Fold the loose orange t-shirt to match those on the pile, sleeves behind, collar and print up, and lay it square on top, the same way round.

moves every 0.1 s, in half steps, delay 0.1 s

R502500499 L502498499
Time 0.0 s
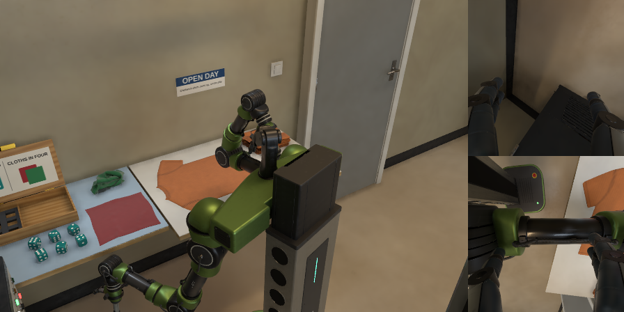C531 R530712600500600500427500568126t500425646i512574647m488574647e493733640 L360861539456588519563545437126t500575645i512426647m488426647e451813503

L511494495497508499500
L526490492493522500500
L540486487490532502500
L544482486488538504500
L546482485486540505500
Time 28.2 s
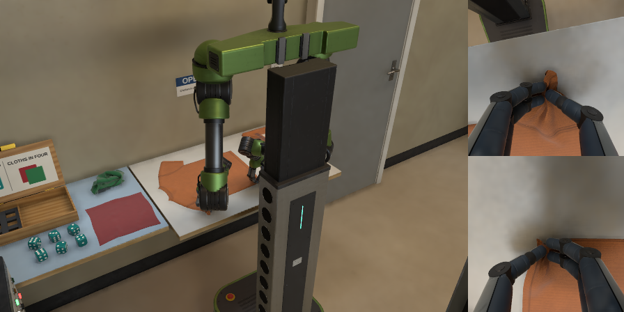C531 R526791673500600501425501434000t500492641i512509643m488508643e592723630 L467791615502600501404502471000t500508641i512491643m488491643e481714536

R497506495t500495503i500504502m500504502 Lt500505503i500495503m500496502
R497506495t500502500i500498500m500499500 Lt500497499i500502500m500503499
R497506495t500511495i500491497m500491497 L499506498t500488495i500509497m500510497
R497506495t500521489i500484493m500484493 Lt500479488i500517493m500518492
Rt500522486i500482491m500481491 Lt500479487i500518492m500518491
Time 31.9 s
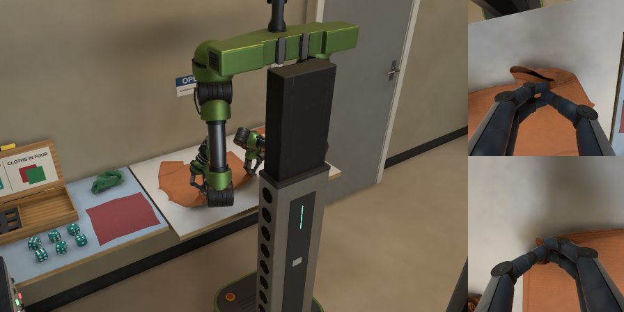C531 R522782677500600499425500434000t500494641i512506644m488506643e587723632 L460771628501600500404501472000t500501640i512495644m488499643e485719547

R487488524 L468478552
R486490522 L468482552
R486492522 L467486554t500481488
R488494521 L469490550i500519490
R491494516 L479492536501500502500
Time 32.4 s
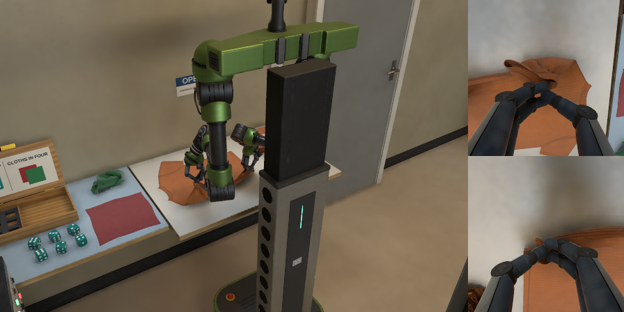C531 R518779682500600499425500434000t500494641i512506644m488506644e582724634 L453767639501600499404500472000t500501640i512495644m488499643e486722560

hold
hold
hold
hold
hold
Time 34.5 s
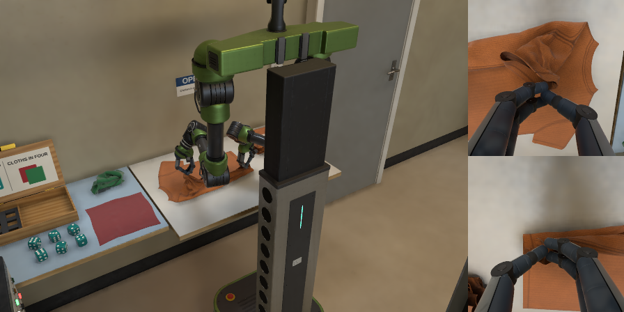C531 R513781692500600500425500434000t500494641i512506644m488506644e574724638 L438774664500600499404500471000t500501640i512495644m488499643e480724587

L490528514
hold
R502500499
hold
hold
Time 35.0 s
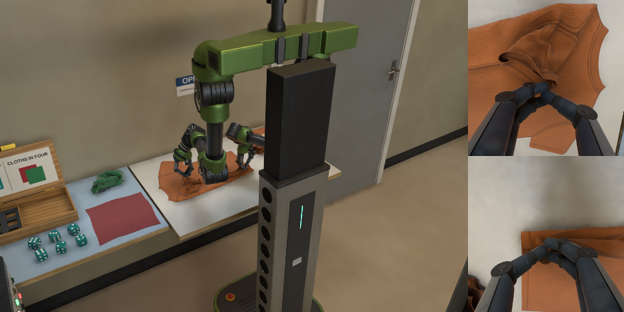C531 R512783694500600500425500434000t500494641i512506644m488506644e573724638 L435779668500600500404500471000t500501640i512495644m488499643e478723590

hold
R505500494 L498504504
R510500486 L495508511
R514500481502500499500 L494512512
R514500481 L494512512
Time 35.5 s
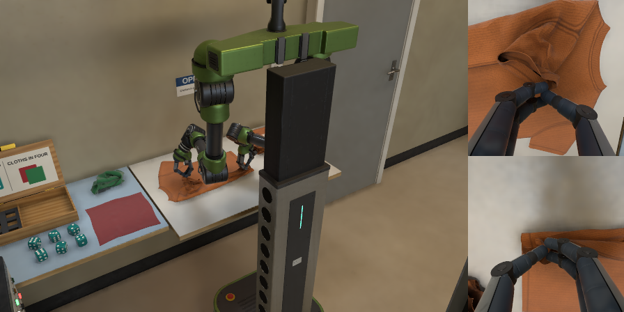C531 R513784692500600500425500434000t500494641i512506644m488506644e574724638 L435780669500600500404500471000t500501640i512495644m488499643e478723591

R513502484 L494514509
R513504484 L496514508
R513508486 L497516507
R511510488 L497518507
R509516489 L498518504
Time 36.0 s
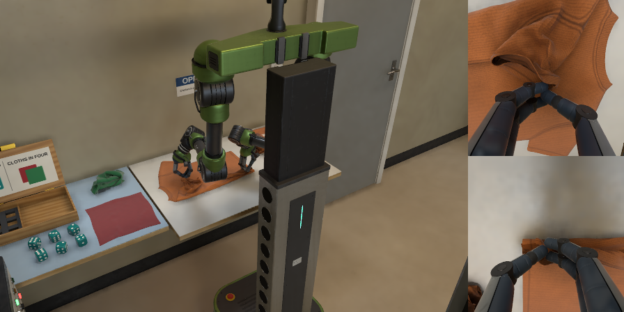C531 R515785689500600500425500434000t500494641i512506644m488506644e577724636 L434784671500600500404500471000t500501640i512495644m488499643e477723594

R508518490 L498518504
R505514494 L498512501
hold
hold
hold
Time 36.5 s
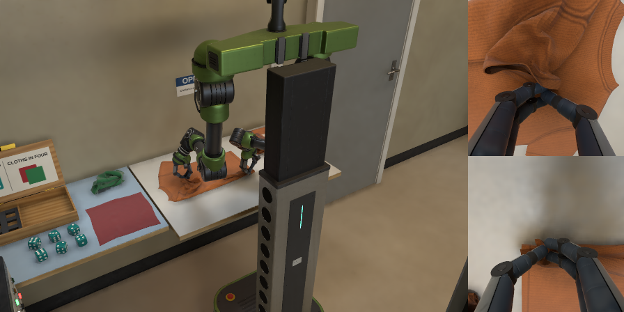C531 R517787688500600500425500434000t500494641i512506644m488506644e579724635 L433787672500600500404500471000t500501640i512495644m488499643e477723595

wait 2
L502500499502502499500t500482488
R502498499499502503500t500514493i500489495m500489495 L500500500t500489493i500513494m500509495
Rt500498500i500503500m500503500 L498498501t500506502i500497500m500494501
R504496502t500489504i500509503m500510503 L496496505t500513505i500493502m500489503
R503494508500500500500t500480504i500519503m500519503 L496494508t500523505i500482502m500481503
R502490510t500487504i500511503m500512503 L494492512t500514504i500490502m500490502
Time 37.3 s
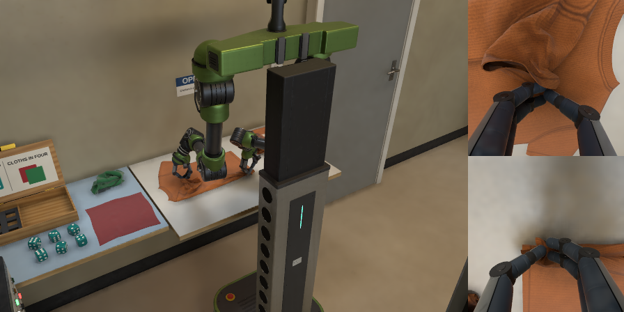C531 R517787688499600500425499434005t500489643i512511645m488511645e579724635 L432787672501600500404501472000t500508643i512491645m488492645e477723595

R497484517t500488501i500512500m500512501 L491484516t500513501i500487501m500487501
R495476521t500495500i500505500m500505500 L489474520t500507500m500491500
R489464527503498501500 L490458521t500506500
R484452530504496502500 L492444520m500496500
R478440532507494503500i500501500 L496430515498500501500
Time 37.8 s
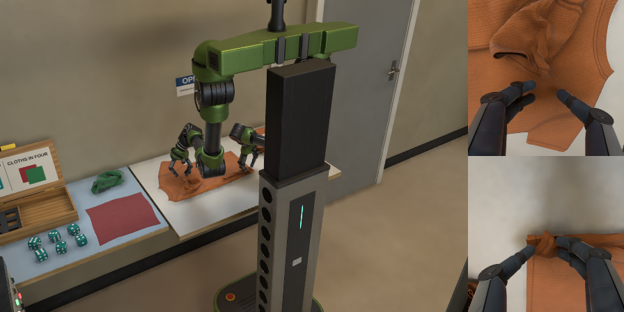C531 R516782693499600501425500434033t500474645i512524647m488525647e577724636 L430781677501600501404501472033t500526645i512476646m488476646e475722599

R477432533508494504500 L500420510497500499500
R474428533511494505500 L505416504496500498500
R474428533511496505500 L509416496495500496500
R471432532511496505500 L512420492493500497500
R474442530509496506500 L512428489493500497500
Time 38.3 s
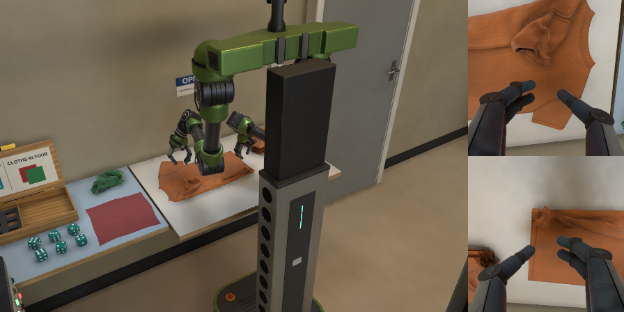C531 R510768700496600507428502431034t500474645i512525647m488525647e573724639 L431764678502600498404501472034t500526645i512475647m488475646e474721603

R480460521508496504500 L509452492496500498500
L505476494
hold
hold
hold
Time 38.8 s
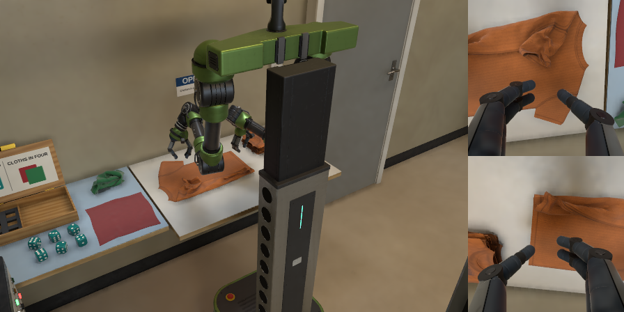C531 R507761704493599511429503429034t500474645i512525647m488525647e569724641 L432756677503600496404501472034t500526645i512475647m488475646e474720604

R513506484497500499500i500499500 L510504490500506500500t500501500i500499500m500499500
R523514467493500497500t500505499i500495499m500496499 L517508483501510502500t500502500i500498500m500498500
R532520456492500496500t500503500i500496500m500497500 L526514477503514501500
R534522454492500496500t500507498i500494499m500494499 L526516477504514502500t500502500i500498500m500498500
R531526457494500495500t500516494i500488496m500487496 L524518478503514501500
R528528459492500496500t500504500i500496500m500496500 L521520478503514501500t500502500i500498500m500498500
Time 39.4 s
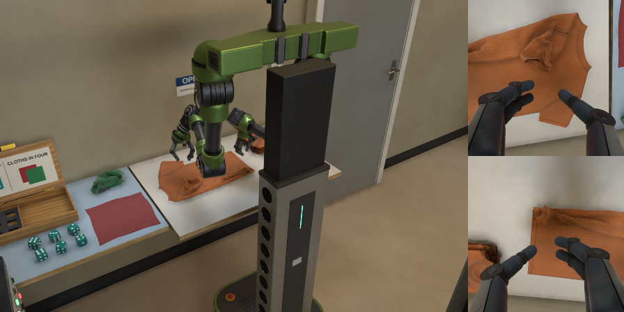C531 R511764698495600507429502429026t500478645i512521646m488521646e574724638 L435758674502600497402501479038t500528645i512474647m488473646e476722599

R527530462492500496500t500499501m500500501 L519522482503516501500t500501500
R525532463492502496500t500502500i500496500m500497500 L519524482503516501500t500502500i500498500m500498500
R527534465494502495500t500499502i500499501m500499501 L517524483504514502500t500501500
R524534464495500496500t500503499i500497499m500497499 L516524484504514502500t500502500i500498500m500498500
R524536464496500498500t500512496i500490497m500490497 L514526485501514502500t500501500
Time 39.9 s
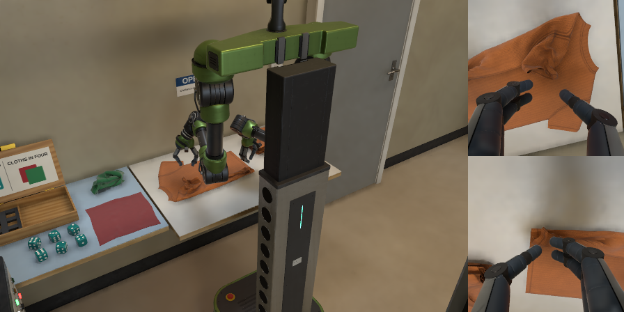C531 R517771690499600502429500430011t500486643i512514645m488514645e580724634 L440763670501600499400501490042t500530645i512471647m488471646e479723590

R524538464t500502501i500497501m500497501 L514528488501514502500t500501500
R522542468 L512530489501514502500
R519546475t500497502i500501501m500501501 L510532490503516501500t500501500i500499500m500499500
R511550485t500509496i500492497m500493497 L510534490502516499500
R504550495t500501500i500498500m500498500 L509534492500514500500
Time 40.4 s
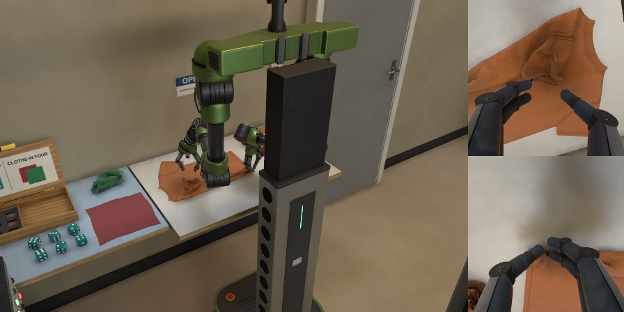C531 R521779683500600500429500430005t500488644i512510646m488511646e586724632 L442769668500600500400500500044t500531645i512470647m488470646e481724584

R499534498t500505498i500495498m500495498 L507524495500510500500
R498516501t500494503i500505502m500504502 L503512498
hold
R502500499
hold
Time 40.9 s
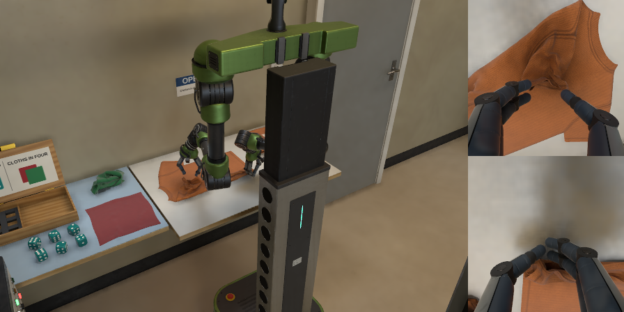C531 R522787682500600500429500430002t500490644i512509646m488509646e586724632 L443775667500600500400500508046t500532645i512469647m488469646e481724582

hold
hold
R496498508 L500504500t500501500i500499500m500499500
R488498518 L498510501t500502500i500498500m500498500
R484498526 L499514503
R484500526 L499514503t500502500i500498500m500498500
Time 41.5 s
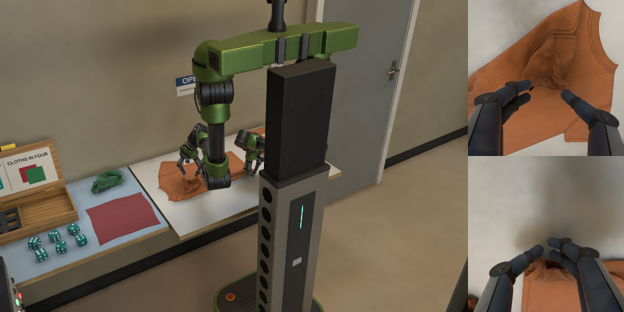C531 R521787683500600500429500430006t500488645i512511647m488511646e585724632 L443776667500600500400500508047t500533645i512469647m488469646e481724582

R484498526 L501514504
R485498525 L501514504t500502500i500497500m500498500
R487496526 L501514504500498500500t500502500i500498500m500498500
R488498528 L499512506t500503500i500497500m500497500
R488496528 L499512506
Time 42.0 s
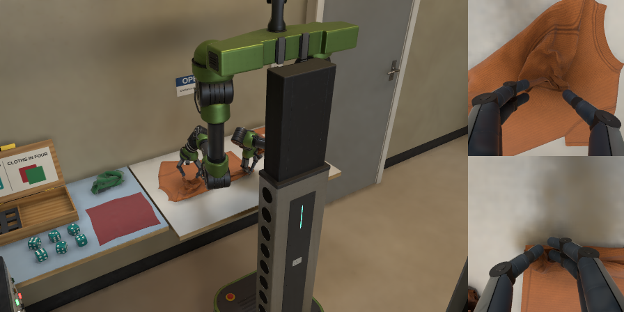C531 R518787689500600500429500430006t500488645i512511647m488511646e580724635 L443779668500600500400500508052t500535645i512466647m488466646e481724583

R486496529 L498512508500498500500t500503500i500497500m500497500
R488496528 L498512508500496500500
R488496528 L500510510t500503500i500497500m500497500
R488498525 L500510510501496502500
R488498528 L501510509t500504500i500496500m500496500
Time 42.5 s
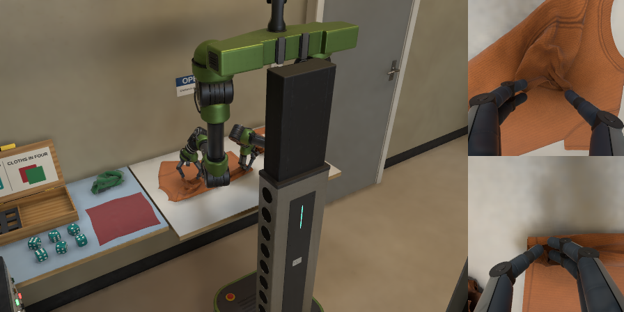C531 R515786696500600500429500430006t500488645i512511647m488511646e575724638 L443782670500600500400500506059t500538645i512463647m488463646e480724586

R488498528 L500510510500496500500
R488498528 L500510510t500504500i500496500m500496500
R489500527 L498510511500496500500t500503500i500496500m500496500
R491502528 L500510510t500504500i500496500m500496500
R491500528 L500510510500496500500t500504500i500496500m500496500
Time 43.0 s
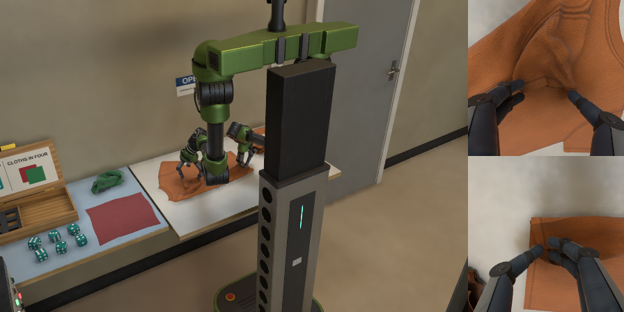C531 R512786702500600500429500430006t500488645i512511647m488511646e570724641 L442784673500600500400500503068t500543645i512458647m488458646e480724588

R488500528 L500508510i500496500m500496500
R489502527 L500508510500496500500t500504500i500496500m500496500
R489506527 L497508509500494500500i500496500m500496500
R489506527 L498510508t500505500i500495500m500495500
R490506524 L498510508502494499500
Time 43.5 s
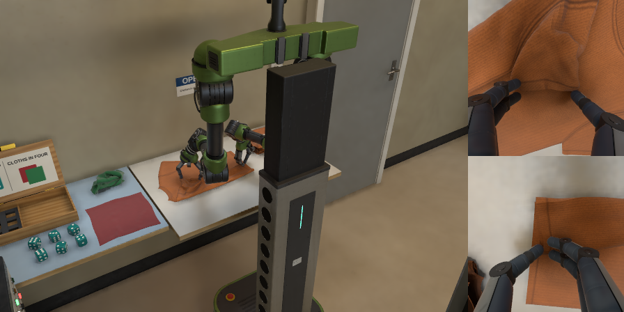C531 R509787709500600500429500430006t500488645i512511647m488511646e565723645 L442787675500600499400500500079t500548645i512453647m488453646e479723592

R493504517
hold
hold
hold
hold
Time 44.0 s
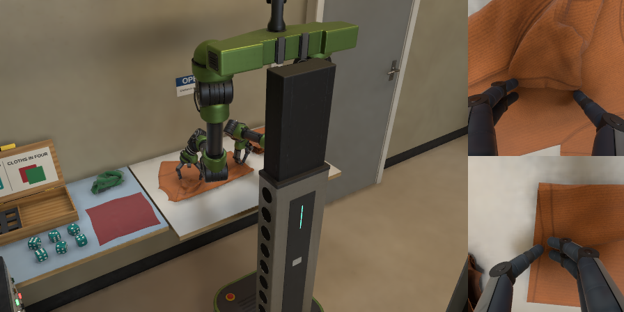C531 R508788712500600500429500430006t500488645i512511647m488511646e563723647 L442788677501600500400501498086t500552645i512449647m488449646e479723593

hold
R500480500500502500500t500499500i500502500m500501500 L500474500502498503500t500496500i500503500m500503500
R498462501501504502500t500498500m500502500 L498452501503494505500t500488500i500509500m500509500
R498452504503506501500 L498442504505492504500t500476498i500518499m500519499
R499456506503506501500t500498500i500502500m500502500 L495450506505490504500t500465493i500528497m500528497
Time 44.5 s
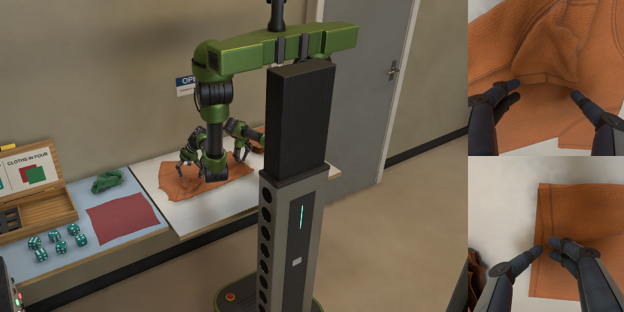C531 R508785713500600500428500430007t500487645i512512647m488511646e563723647 L441785677499600501400499496079t500548645i512452647m488452646e479723593

R497466509503508501500m500502500 L489462512507486503500t500504500i500499500m500499500
R497478509501508502500 L486474515507486503500
L491486511
R498496501
L502498499500498500500
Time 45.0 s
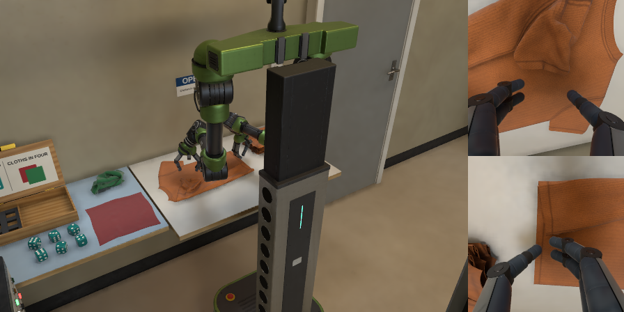C531 R507779715499600501425500434012t500485645i512514647m488514646e562722648 L439777680497600505401498487069t500543645i512458647m488458646e478723595

hold
hold
R492494513500504500500t500498500i500502500m500502500 L486492515503494501500t500498500i500502500m500502500
R482492527500510500500i500503500 L470488530506486501500t500496500i500503500m500503500
R476490539500514500500t500498500m500502500 L458484544508480502500t500485498i500511499m500511499
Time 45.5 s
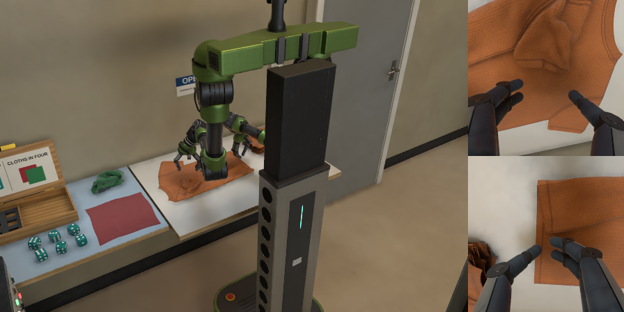C531 R506778716499600502424500435013t500484645i512514647m488515646e561722649 L438776681497600506401498485070t500544645i512457647m488457646e478723595

R476492539500514500500t500498500i500502500m500502500 L454488546508478502500t500495500i500505500m500505500
R476492539500514500500 L456490545508480502500t500495500i500505500m500505500
R476492536500514500500t500498500i500502500m500502500 L458492544508480502500t500497500i500503500m500503500
R476494536500516500500 L460492545508480502500t500485498i500511499m500511499
R476496536500516500500t500498500i500502500m500502500 L459494546510480500500t500496500i500505500m500504500
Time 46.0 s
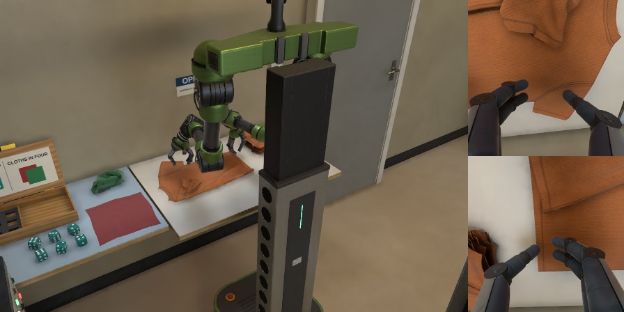C531 R501777724499600501417500444019t500481645i512517647m488517646e553719657 L428774691495599511405498469051t500534645i512465646m488465646e474720606

R475498537500516500500 L459496546510480500500t500497501i500504501m500504501
R475498537500514500500t500498500i500502500m500502500 L460500545508480502500t500499500i500502500m500502500
R475500537500514500500 L460502545507482500500t500487497i500510498m500510498
R477502538500516500500i500502500m500502500 L461506542507482500500t500498500i500505500m500505500
R476506536500516500500t500499500i500501500 L462510543507484500500t500496500i500505500m500504500
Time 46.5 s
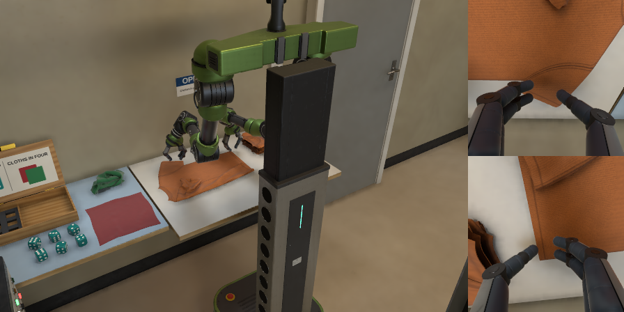C531 R495777733500600501411500454023t500479645i512520647m488520646e544714665 L419774702493598516410501456030t500522643i512475645m488475645e469715618

R476510536500516500500t500499500i500501500 L462516543507484500500t500504502i500500501m500500501
R475514534498516501500t500499500i500501500m500501500 L461522546508484497500t500498500i500501500m500501500
R476516536498516501500t500498500i500502500m500501500 L463526545508484497500t500492498i500506499m500506499
R478518535500516500500m500501500 L463528545508484497500t500499500i500502500m500501500
R478518532500516500500t500499500i500501500 L468528542507484500500t500492498i500508499m500507499
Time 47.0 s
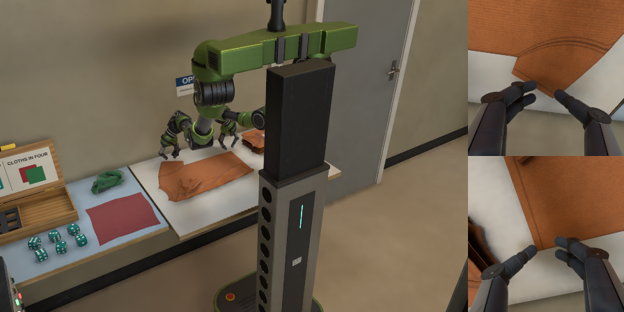C531 R489780741500600500406500466027t500477645i512521647m488521647e535705676 L410779712492598521417505445023t500519644i512479646m488479646e462706630

R486512519500512500500 L478518528t500505502i500498501m500499501
R494504509 L491508511503494501500
hold
hold
hold
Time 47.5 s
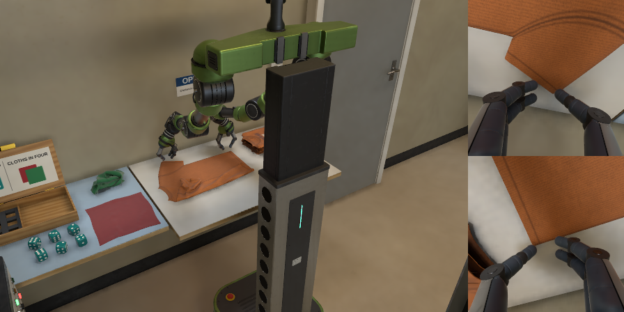C531 R487783745500600500404500472028t500477645i512522647m488522647e528696683 L406783717491597523421506440027t500523645i512479647m488479646e457697640

hold
hold
R502496496 L501496497
hold
R504496495
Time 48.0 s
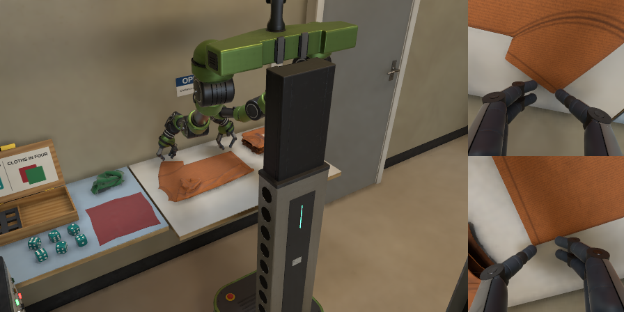C531 R487783745500600500404500472028t500477645i512522647m488522647e528696683 L406783717491597523420506440028t500523645i512478647m488479646e457697640

L502496496
hold
hold
R502500499 L498500501
R500500500 L496500505
L496500505
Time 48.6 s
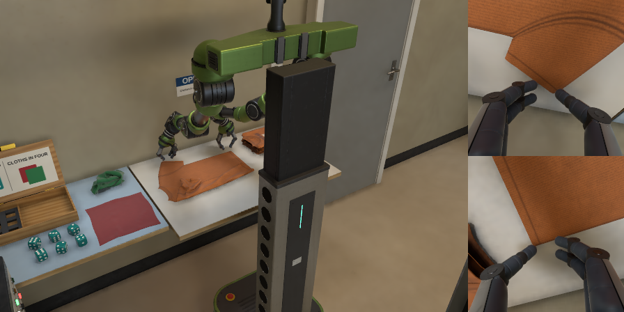C531 R487783745500600500404500472028t500477645i512522647m488522647e528696683 L406783717491597523420506440028t500523645i512478647m488479646e457697640

hold
hold
R502498496
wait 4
L502496496
hold
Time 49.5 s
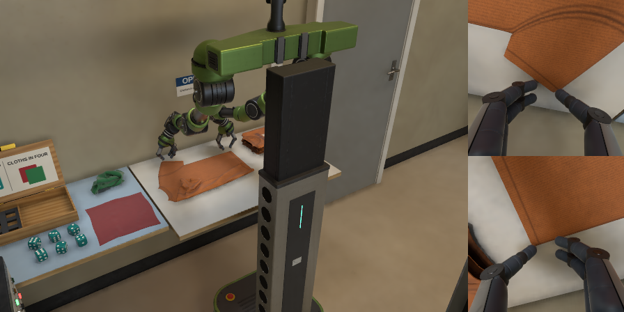C531 R486783745500600500404500472028t500477645i512522647m488522647e528696684 L406783718491597523420506440028t500523645i512478647m488479646e456695642

hold
hold
R503498498 L502498496
R503508498e495502506 L502506496e496500508
R503520498e495516506 L502520496e496514508
R503530498e495528506 L502530496e496526508
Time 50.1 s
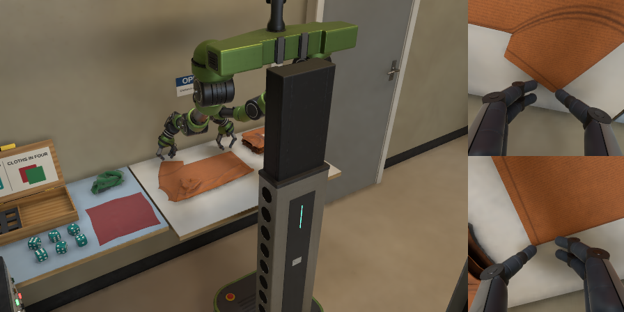C531 R486784745500600500404500472028t500477645i512522647m488522647e527696684 L406783718491597523420506440028t500523645i512478647m488479646e456695642

R502528499e496526505 L501528497e496524508
Re496512505 Le497512507
hold
hold
hold
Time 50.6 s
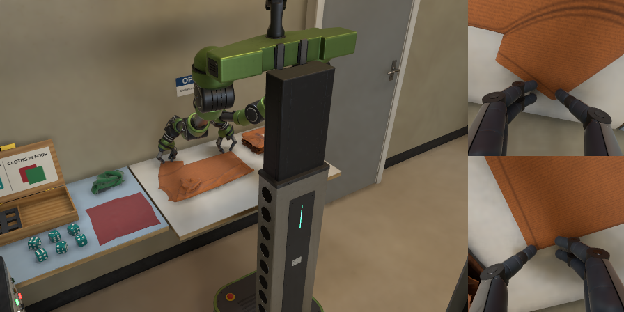C531 R486789745500600500404500472028t500477645i512522647m488522647e528701684 L405789718491597523420506440028t500523645i512478647m488479646e456700642

hold
hold
hold
R501500497 L502500499
R502502496 L502502499
R502502496 L502504499
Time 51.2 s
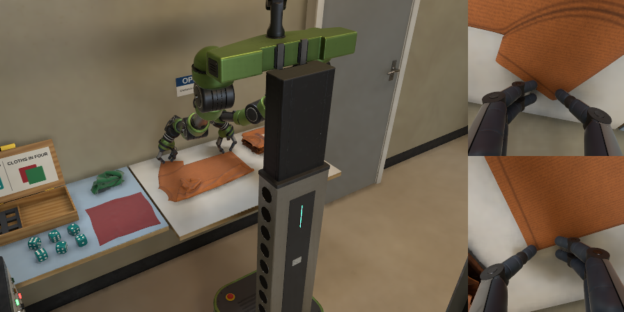C531 R487789745500600500404500472028t500477645i512522647m488522647e527701684 L405789718491597523421506440028t500523645i512478647m488479646e456700642

R503502498 L502504496
R503502498 L502504496
L501504497
R503502498 L501506497
hold
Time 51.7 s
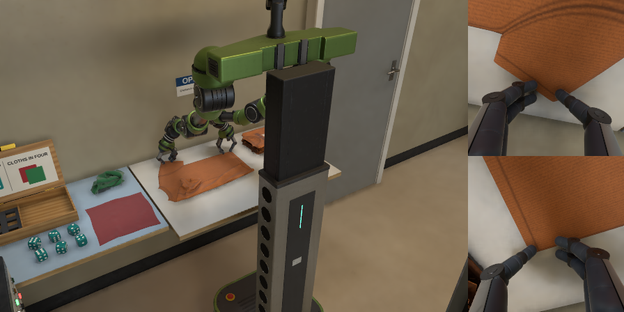C531 R487790745500600500404500472028t500477645i512522647m488522647e527700684 L405790719491597523420506440028t500523645i512478646m488479646e455698644

hold
hold
hold
Li500499501
R501502497 L504504495
Lt500501501
